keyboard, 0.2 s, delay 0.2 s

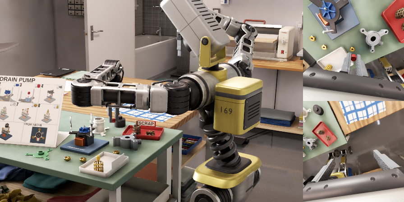R 166 345 2037, 0 100 0, 60 0 80, 110. L -150 560 1699, 0 100 0, 93 0 36, 15. Base. Camera 704, 0 27 96, 100 0 0

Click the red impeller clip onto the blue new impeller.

L> a39 r6 w18 x15
